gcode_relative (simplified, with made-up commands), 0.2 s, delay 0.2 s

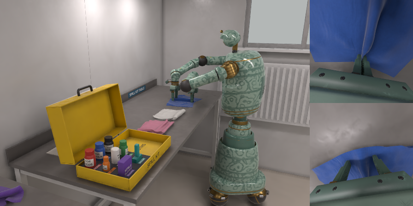R 553 51 18, 1 1 -100, -1 -100 -1, 66. L 395 51 14, 1 0 -100, 1 -100 0, 3. Base. Camera -260 2138 667, 41 -86 -30, -90 -43 -1

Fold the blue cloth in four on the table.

T1 G91 G1 X-0.1 Y0.7 Z2.6 A0.0 B0.0 C0.0 S74.9
T2 G91 G1 X0.0 Y0.0 Z0.0 A0.0 B0.0 C0.0 S1.6
